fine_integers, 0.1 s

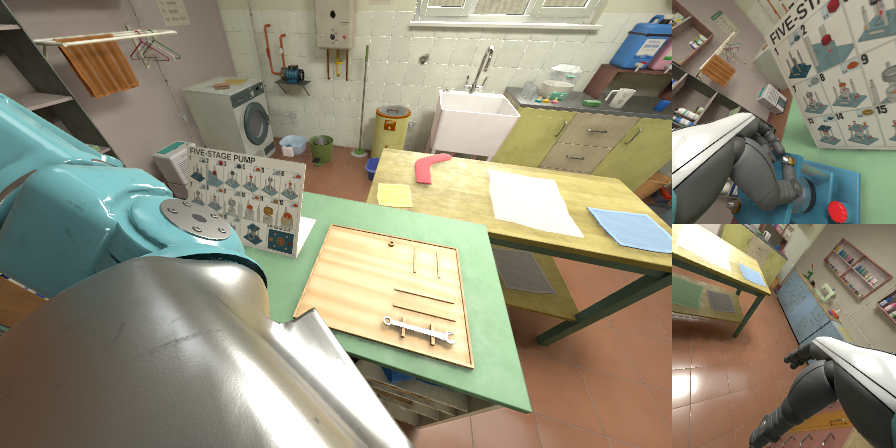R 371 -450 1142, 0 0 -100, 97 -24 0, 96, tips 15 -12 123, 21 106 124, 4 106 125. L -30 757 1019, -6 1 -100, -18 -98 0, 10, tips 18 -29 107, 17 -65 108, 6 -43 74. Base. Head 53 45. Camera 90 65 1457, 43 57 -70, 80 -60 0
37093,-45017,114235,-24782,-19303,73,9600,1503,-1201,12308,2121,10563,12425,404,10632,12533,-3030,75705,101898,-31206,2772,947,1025,1772,-2897,10661,1742,-6518,10789,640,-4326,7424,0,0,0,9220,7791

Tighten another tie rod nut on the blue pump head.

37089,-45017,114223,-24778,-19302,72,9600,1500,-1198,12309,2123,10560,12426,403,10630,12534,-3028,75698,101900,-31368,456,1435,1053,1819,-2831,10663,1721,-6560,10780,636,-4351,7385,5,-3,2,9216,7792
